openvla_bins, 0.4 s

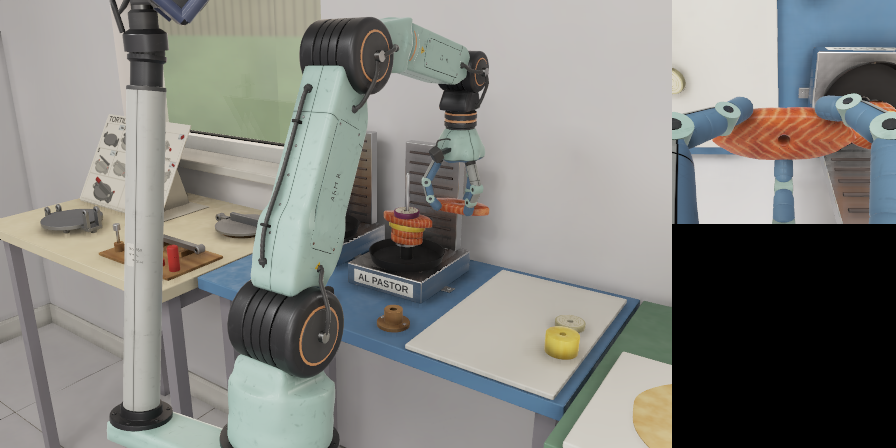R 235 -39 1219, 3 94 33, -38 -29 88, 60, tips 0 -37 146, 32 18 146, -35 20 146. Base. Camera 580, -2 -95 -32

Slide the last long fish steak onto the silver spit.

95 71 161 128 129 129 81 128 128 128 128 128 128 128 128 128 128 128 128
